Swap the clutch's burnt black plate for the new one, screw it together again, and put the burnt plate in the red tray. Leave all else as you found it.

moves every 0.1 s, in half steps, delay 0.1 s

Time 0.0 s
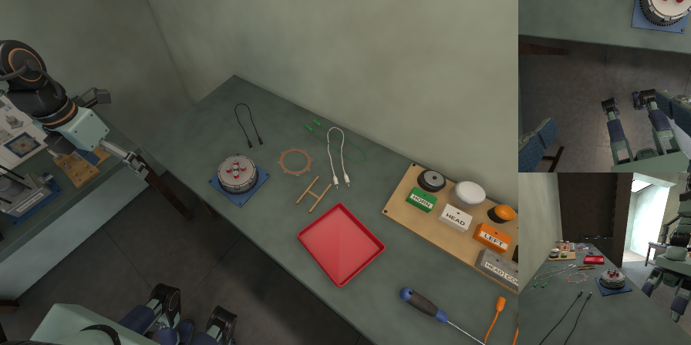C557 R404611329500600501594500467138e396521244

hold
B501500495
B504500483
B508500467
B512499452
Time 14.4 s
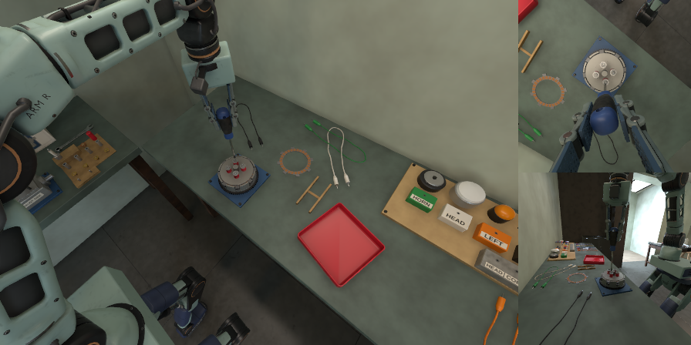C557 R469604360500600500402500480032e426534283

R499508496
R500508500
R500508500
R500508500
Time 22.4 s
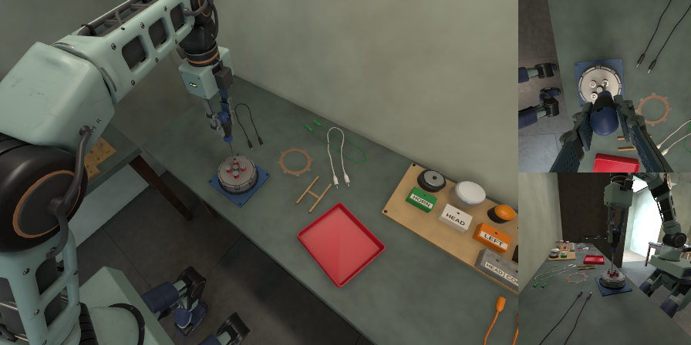C557 R468606359501600500541500591032e441536275

R504502499500392500500e527510493
R502496499500430500500
R502488499500482500500
R499488498499546498500
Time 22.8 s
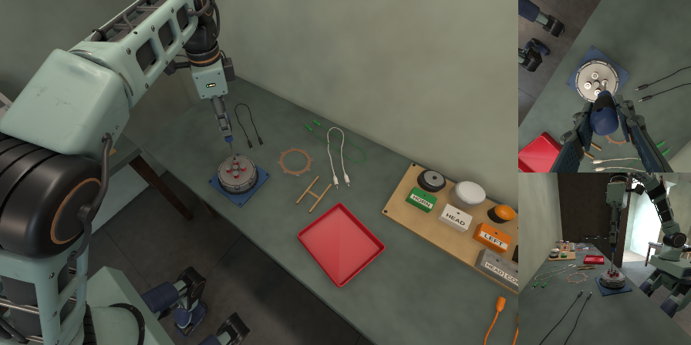C557 R468606359500600500480500598032e446538274

R497494499499594498500
R498498501499612498500
R500498500500618500500
R498498501500618500500
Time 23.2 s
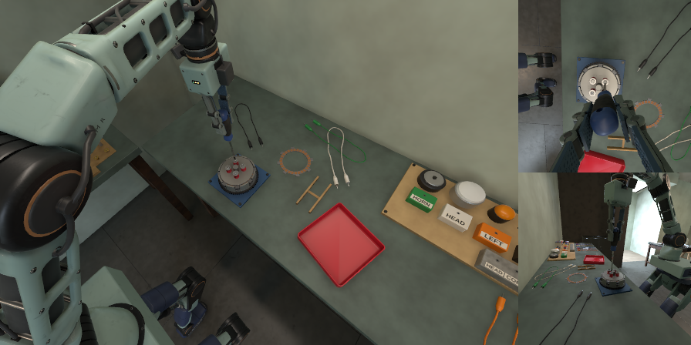C557 R468605359501600499547500588032e442536275

R498500501499618498500
R498500501499618498500
R498498501500618500500
R500498500500618500500
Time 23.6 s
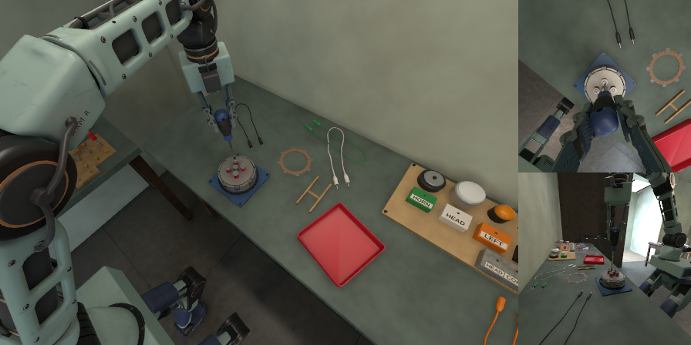C557 R468605359500600499598500519032e438535277

R501500502499620498500
R499500503499620498500
R499498503501618497500
R500498500502618499500
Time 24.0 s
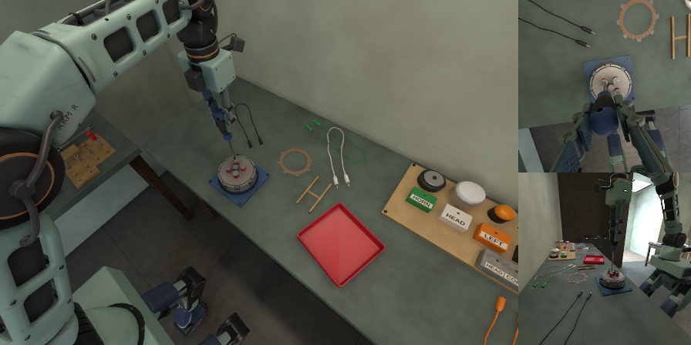C557 R468605359500600499576499435032e434535279

R500500500500618500500e492498503
R501500502500618500500
R501500502499620498500
R500498500499620498500
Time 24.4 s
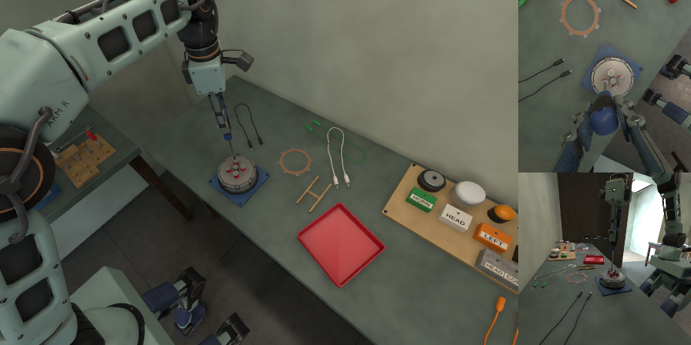C557 R468605359500600500497500400032e431534280

R502498499499620498500
R502498499502620499500
R500498500502614499500
R502498499499600498500
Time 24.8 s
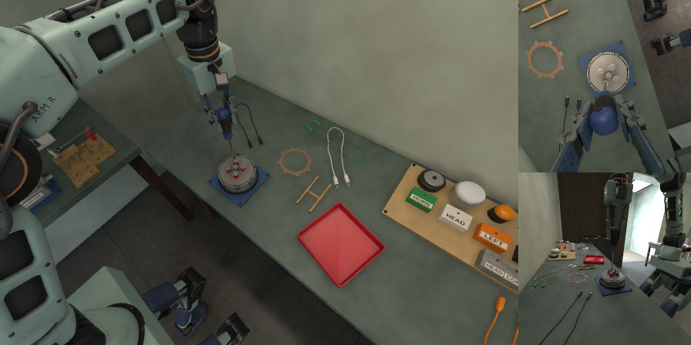C557 R469604359500600501420500440032e428534281

R500502500499578498500
R500510500500544500500
R499516498
R502514499500502500500
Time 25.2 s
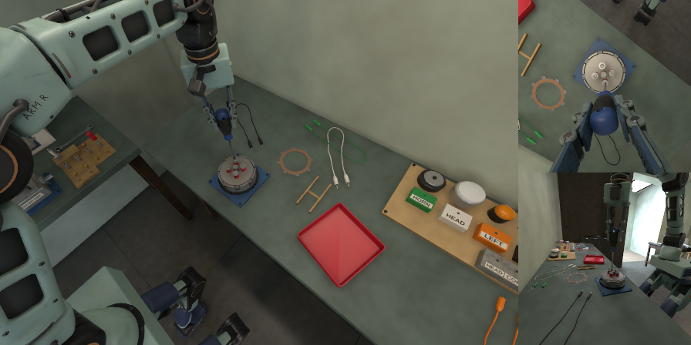C557 R469605359500600500401500484032e426534282

hold
hold
R500504500498452501500
R500504500500404500500
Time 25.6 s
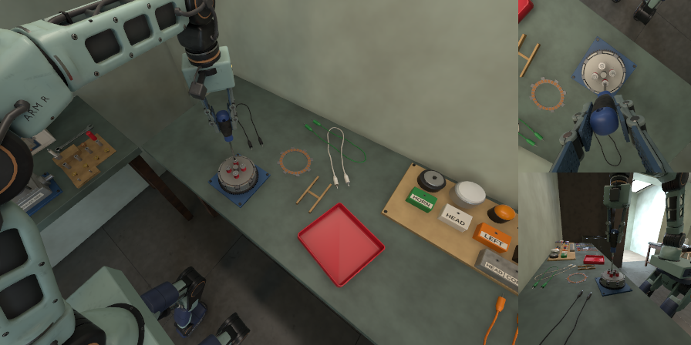C557 R469606359500600501402500480032e426534282

R498504501500384500500
R500504500498384501500
R500504500498382501500
R500504500498382501500
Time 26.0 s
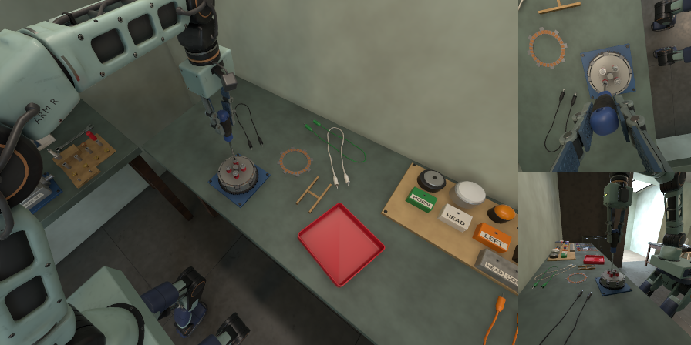C557 R468606359500600500450500414032e428534281

R499504498500384500500e521504492
R499504498498384501500
R499504498499384503500
R499504498498382501500
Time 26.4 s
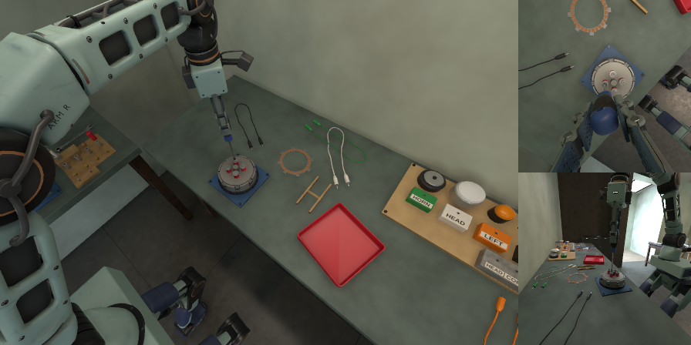C557 R468606359500600500533500406032e432534280

R499504498498382501500
R501504497498382501500
R501504497498382501500
R501504497498382501500
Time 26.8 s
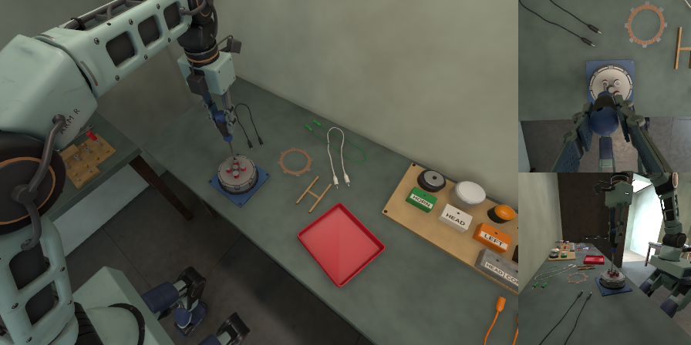C557 R468606359500600500593500464032e435535278

R501504497498382501500
R502504496498382501500
R502504496498384501500
R502504496500382500500
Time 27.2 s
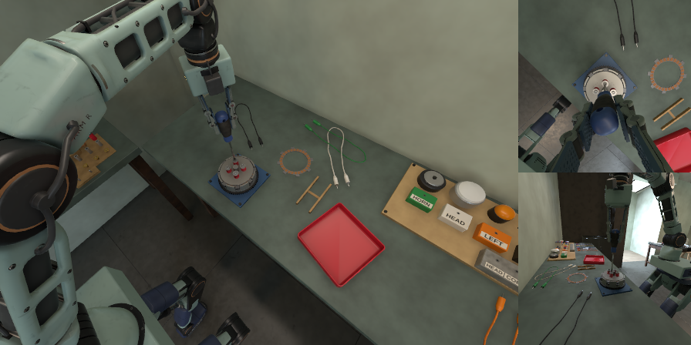C557 R468606359500600500588500548032e438535276

R502504499500382500500e526508492
R502504499499382498500
R503504501498382501500
R503502501498390501500
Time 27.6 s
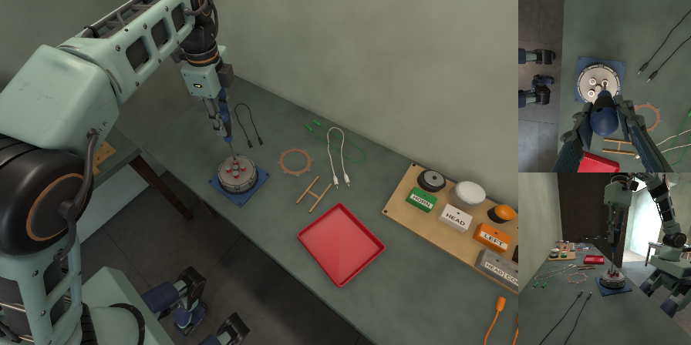C557 R468606359501600500531500595032e443537275

R502496499498432501500
R501488497500482500500
R501486497500544500500
R497492499499592498500
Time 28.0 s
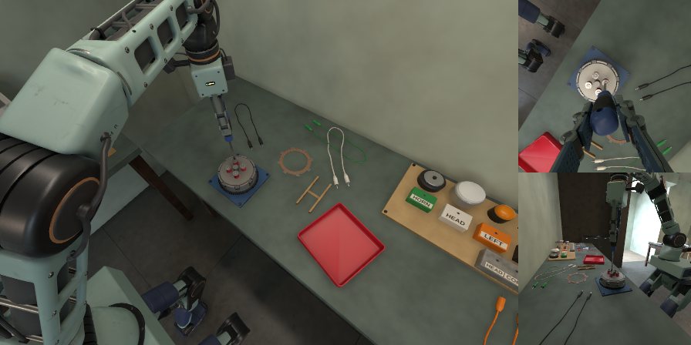C557 R468605358500600500486500599032e445538274

R497500502499614498500
R498500501499618498500
R498498501500620500500
R498498501500618500500
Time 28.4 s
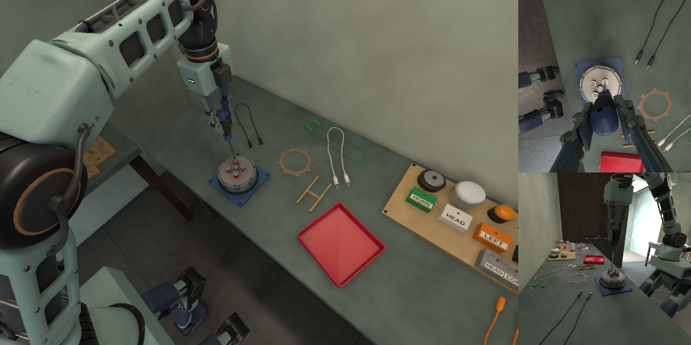C557 R468604359501600499565500576032e441536276

R498498501499618498500
R498498501499618498500
R500500500499618498500e491496504
R501500502500618500500
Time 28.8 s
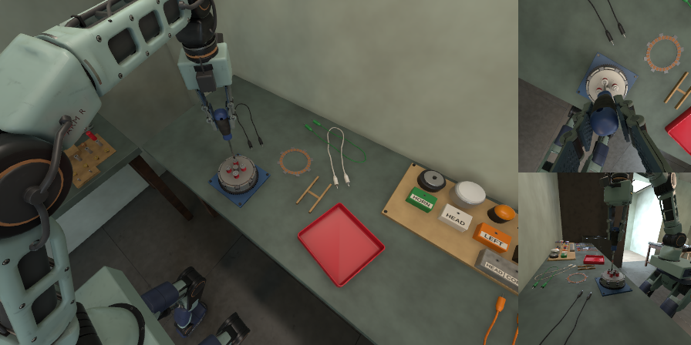C557 R468604359500600499600500496032e437535278

R501500502500618500500
R499498503499616498500
R500498500499620498500
R500500500502618499500
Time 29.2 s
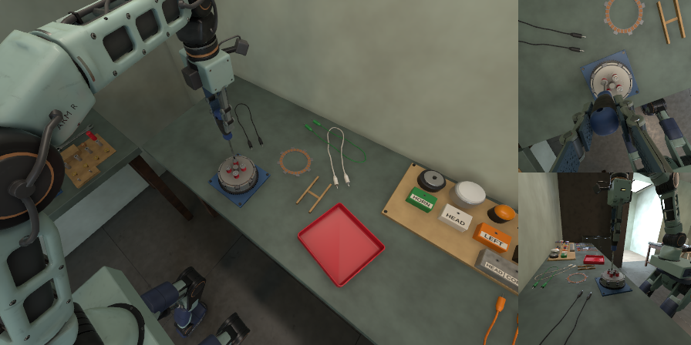C557 R468604359500600499560499420032e434535279

R500500500502618499500
R501498502499618498500
R501498502499618498500
R502500499499618498500
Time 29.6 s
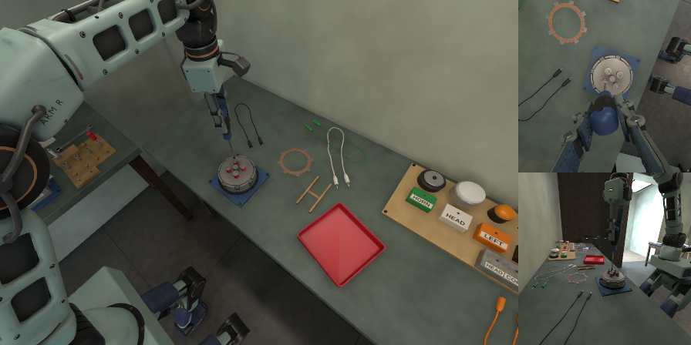C557 R468604359500600500474500403032e430534280

R501498497500618500500
R502500499500616500500
R500500500499600498500
R500502500499578498500
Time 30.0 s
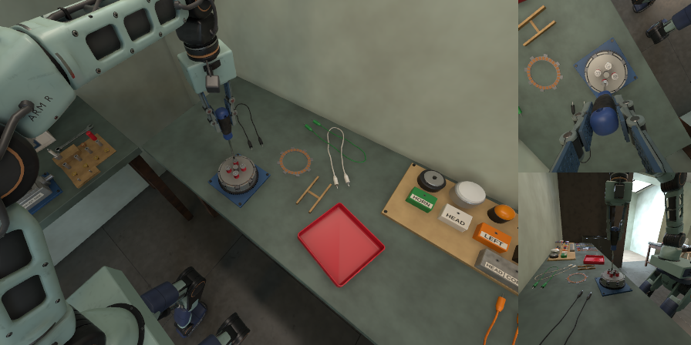C557 R469604359500600500410500457032e427534282

R500508500500544500500
R500516500500514500500
R500512500
R500508500500500500500
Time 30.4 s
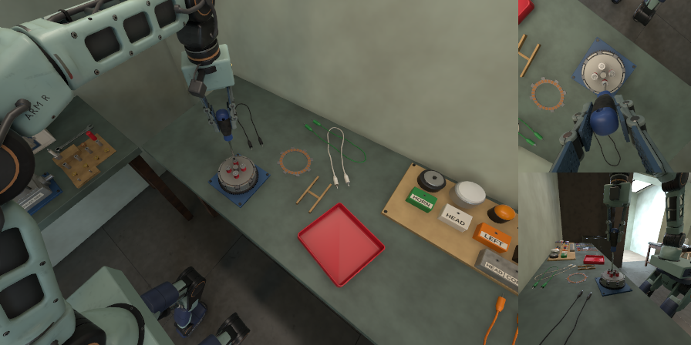C557 R468605359500600500401500484032e426534283

hold
R500508500500500500500
R500508500
R500506500
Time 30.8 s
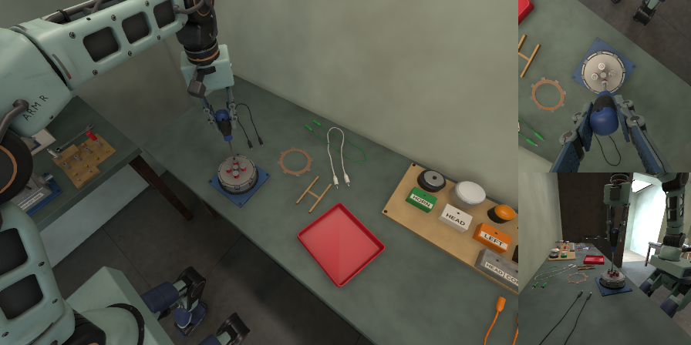C557 R468605359500600500401500484032e426534282

R500498500
R500490500
R500488500
hold
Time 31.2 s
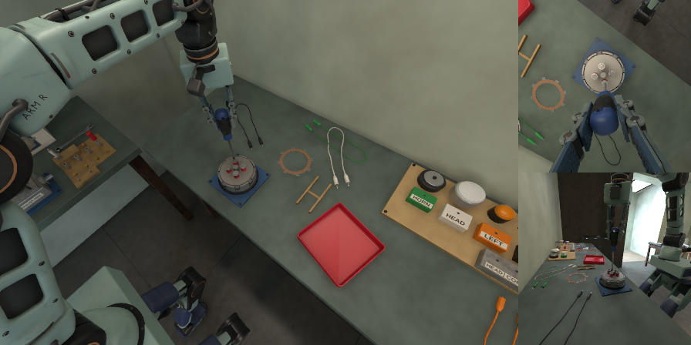C557 R468605359500600500401500484032e425533282

R503500501
hold
hold
hold
R498502501500502500500
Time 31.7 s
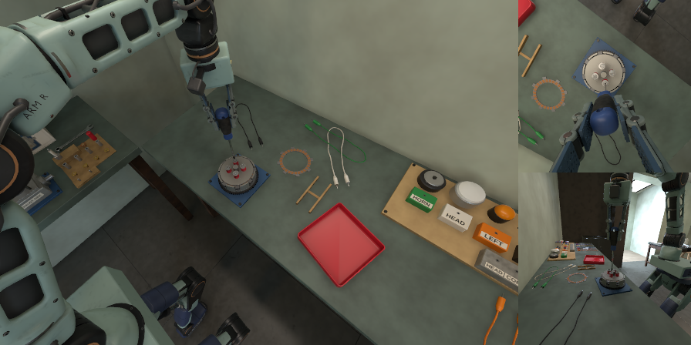C557 R469604359500600500401500484032e426534283

R499508503501502502500
R501512502
R502510499
R499506498
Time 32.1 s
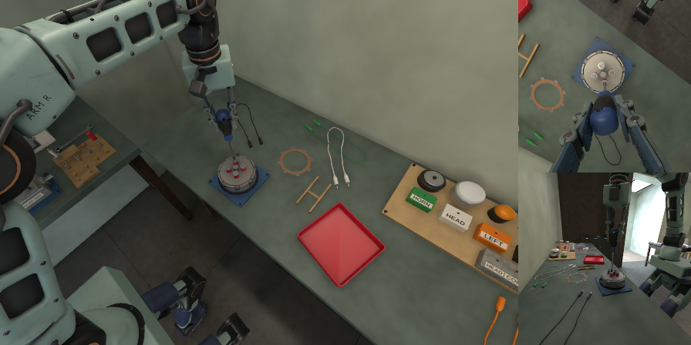C557 R469606359500600501401500485032e426534283

hold
R498502501500500500500
hold
R500502500500492500500
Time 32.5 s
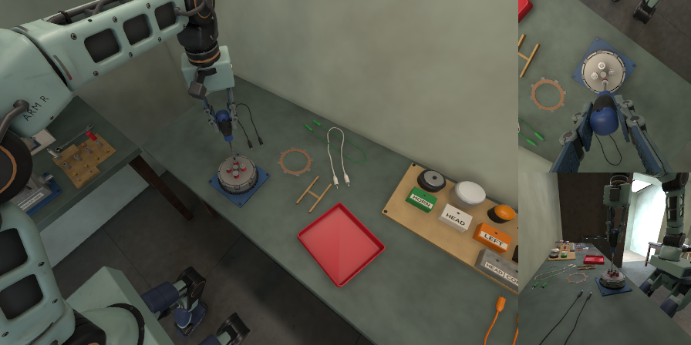C557 R468606359500600501401500485032e425533282

R500502500501452502500
R500504500501410502500
R498504501501390502500
R498504501500386500500e523504494
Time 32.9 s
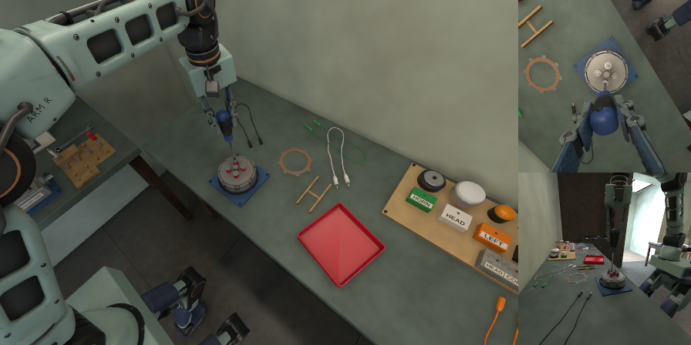C557 R468606359500600501418501443032e427533282

R498504501498386501500
R500504500499384503500
R499504498499382503500
R499504498501386502500
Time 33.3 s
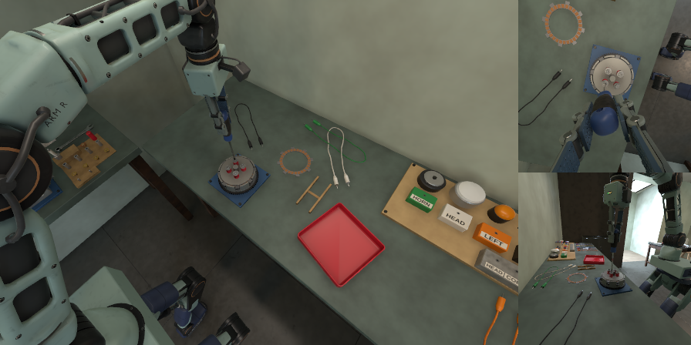C557 R468606359499600500490500400032e431534280

R499504498500384500500
R501504497498384501500
R501504497498384501500
R501504497498384501500
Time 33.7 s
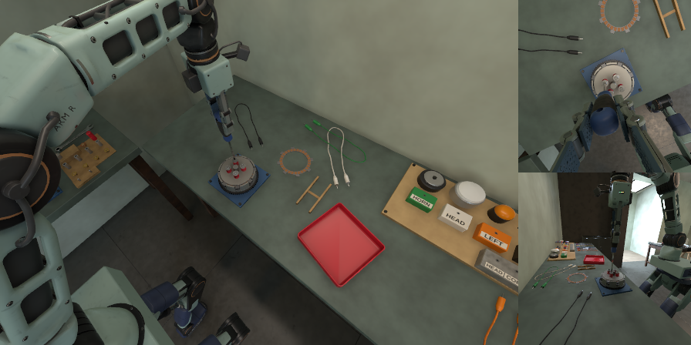C557 R468606359500600500570500428032e433534279

R501504497500384500500
R502504496498384501500
R503504498498384501500
R503504498500382500500
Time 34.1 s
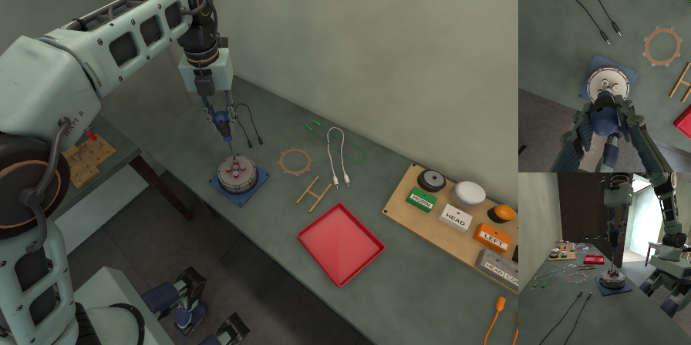C557 R468606359500600500600500506032e436535277

R503504498500382500500e525506490
R503504498500386500500
R504504499500386500500
R503502501500384500500
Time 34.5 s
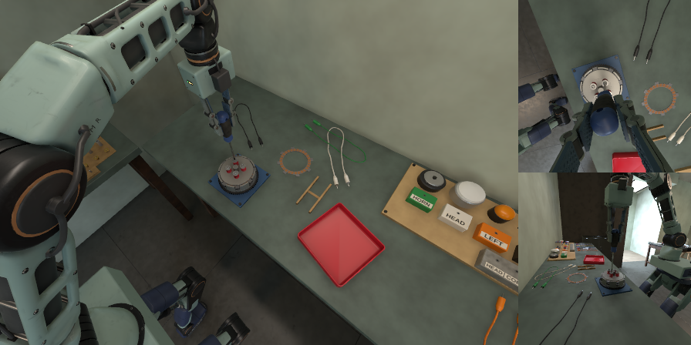C557 R468606358500600500560500580032e441536275

R503502501500384500500
R503502501500394500500
R502494499500432500500
R502488499500484500500
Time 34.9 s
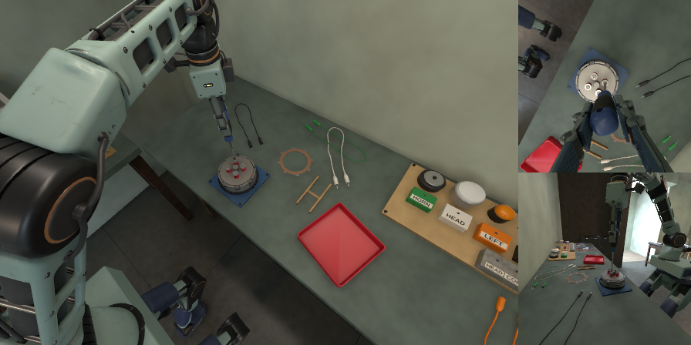C557 R468606359501600500484500599032e445537274

R500486500500546500500
R497494499500594500500
R497498499499614498500
R497498499497620499500
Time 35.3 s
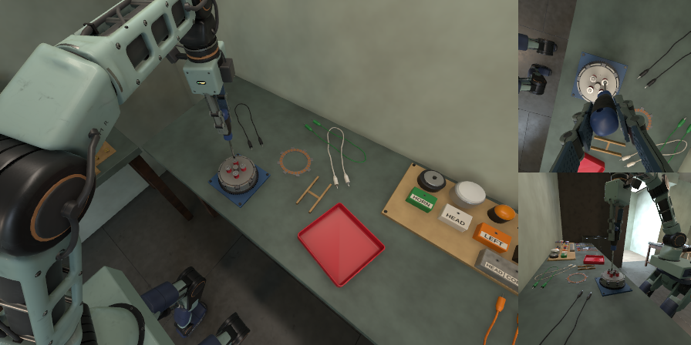C557 R468604358501600500527500596032e443537274

R498498501499618498500
R498500501500620500500
R498500501500618500500e489496505
R500498500499618498500
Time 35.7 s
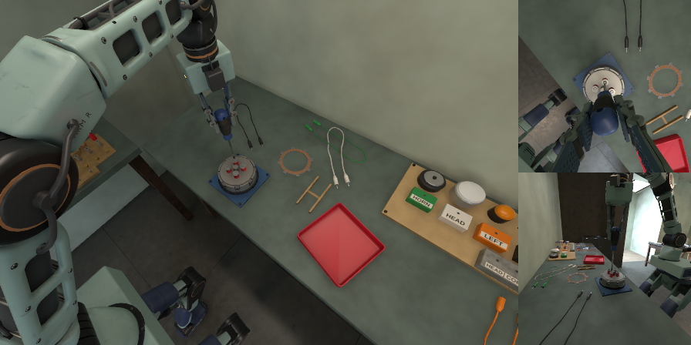C557 R468604359500600500592500540032e439535276

R498500501500620500500
R498498501500620500500
R499498503500620500500
R499500503500620500500
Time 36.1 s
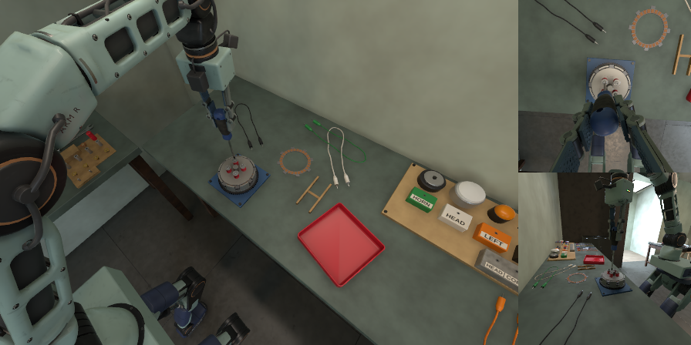C557 R468604359500600500588500453032e436534278

R499500503499618498500
R501498502499618498500
R501498502500620500500
R502498499500620500500
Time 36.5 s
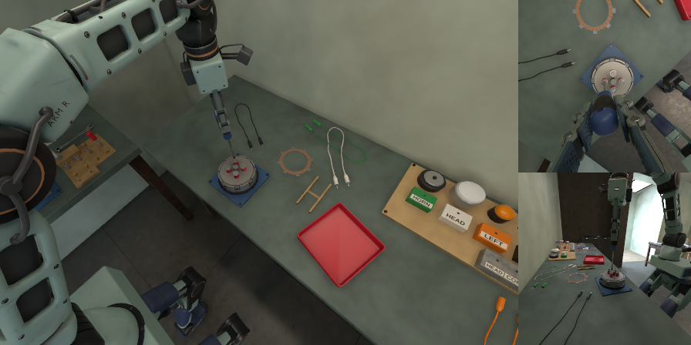C557 R468604359500600500519500402032e432534280

R502500499500618500500
R501500502500616500500
R501500502499620498500
R500498500499616498500
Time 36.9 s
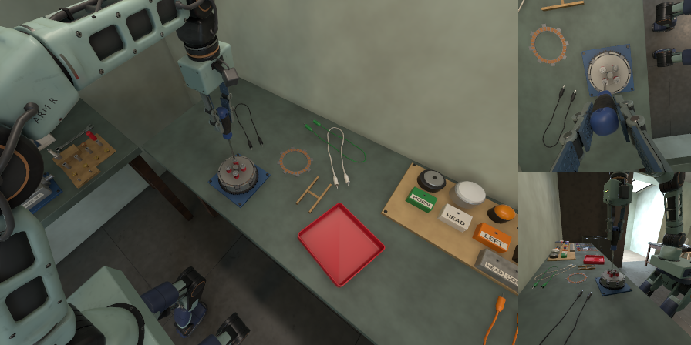C557 R468604359499600501435500424032e429534281

R500498500500600500500e494500502
R502500499500578500500
R502510499500544500500
R500518500
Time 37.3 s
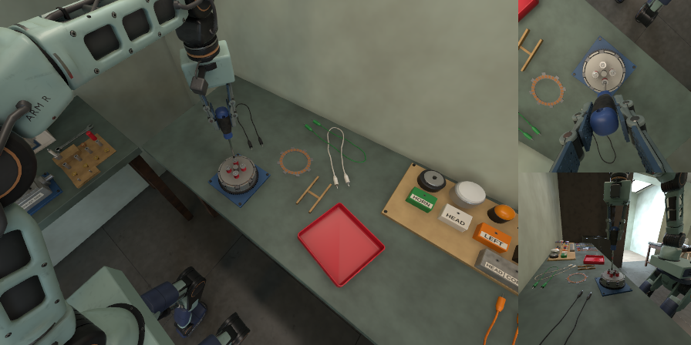C557 R469604359500600501402500482032e427534282

R500514500
hold
hold
R500502500500452500500
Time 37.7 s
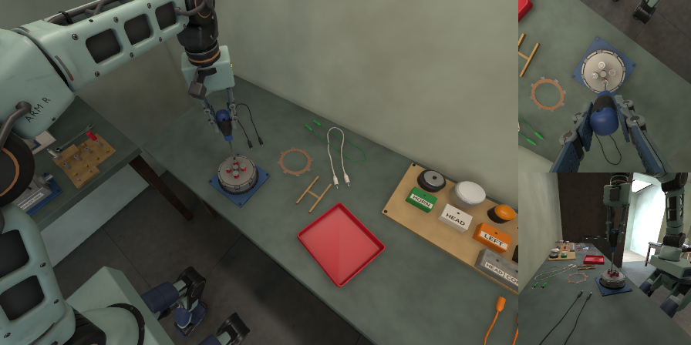C557 R469606359500600501401500484032e426533282

R498504501500404500500
R500504500498388501500
R500504500498384501500
R500504500500386500500
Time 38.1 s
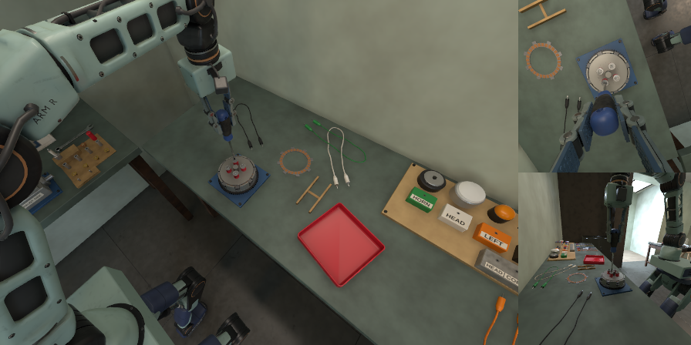C557 R468606359500600501433500426032e428534281

R499504498501386502500
R500504500500382500500
R500504500500384500500
R500504500500384500500
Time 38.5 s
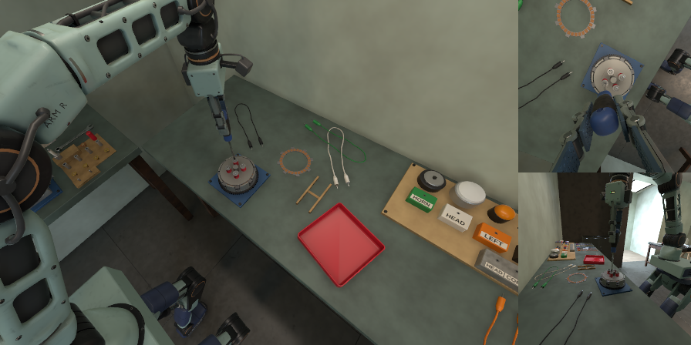C557 R468606359500600500512500401032e431534280

R501504497500384500500
R501504497500384500500
R502504499498384501500e523504491
R502504499498384501500
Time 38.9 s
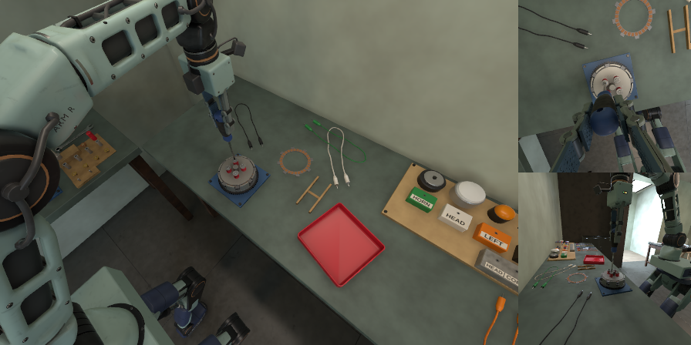C557 R468606359500600500583500445032e434534278

R503504498498384501500
R502504496500386500500
R503504498500384500500
R503504498500382500500
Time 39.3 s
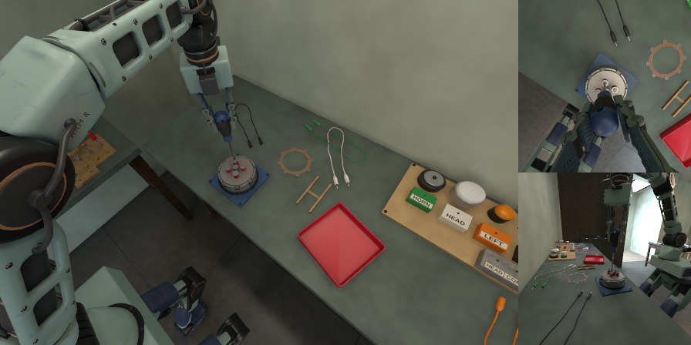C557 R468606359500600500599500517032e438535277

R504504499500386500500
R503504501500386500500
R503504501500384500500
R503502501500386500500
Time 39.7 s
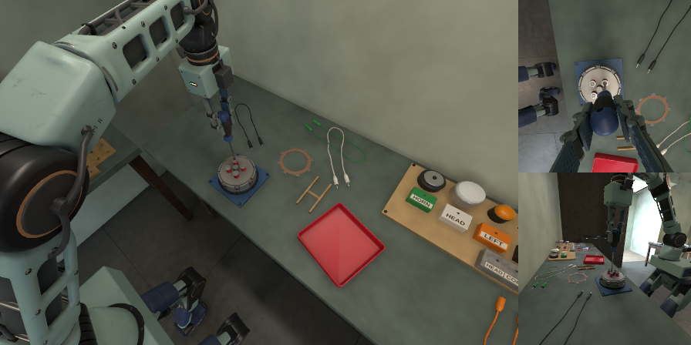C557 R468606359501600500540500592032e442536275

R503502501500394500500e527512493
R503494501500432500500
R502488499500484500500
R501486497500546500500
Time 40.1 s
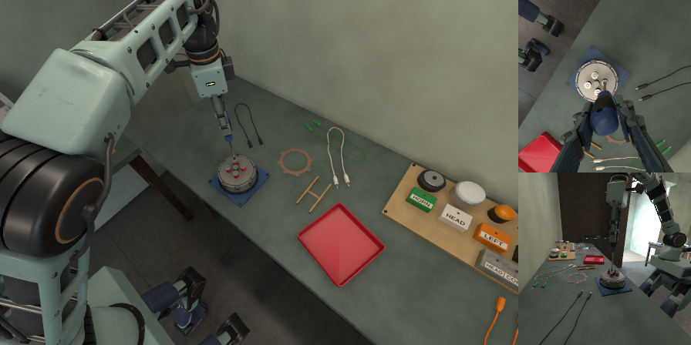C557 R469605359501600500481500598032e446538274

R497494499500594500500
R498498501499614498500
R497500499499618498500
R497498499500618500500
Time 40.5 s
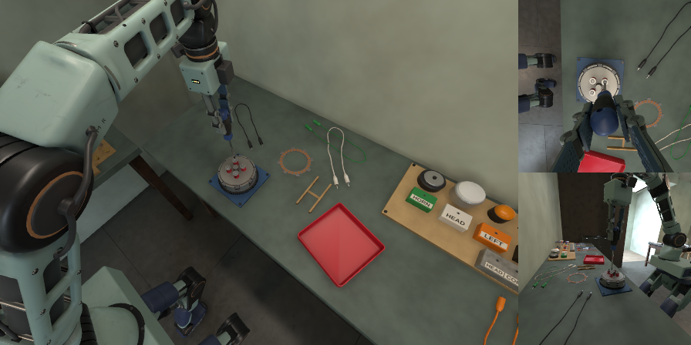C557 R468604359501600500547500588032e443536275

R497498499500620500500
R498500501500618500500
R498500501499618498500
R498498501498618501500
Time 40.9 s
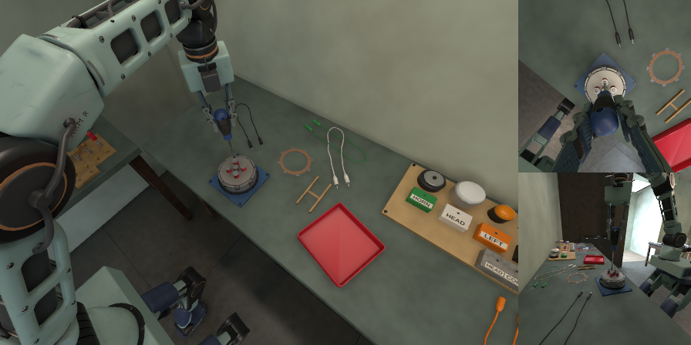C557 R468604359500600500598500518032e438535277

R499498503500620500500
R499500503499620498500
R498500501499618498500
R501498502500620500500
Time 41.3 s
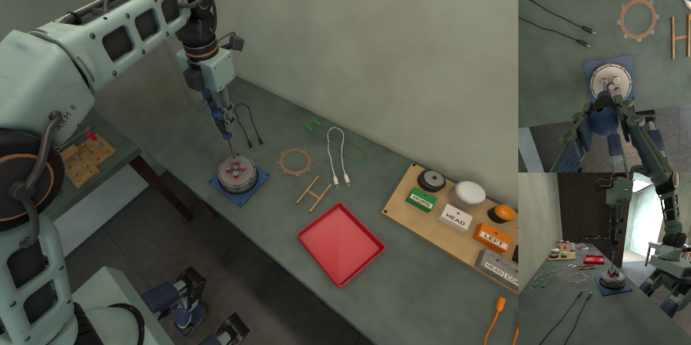C557 R468604359500600499576500435032e434534279

R501498502500620500500e492500503
R499498503500618500500
R501500502499616498500
R501500502499618498500
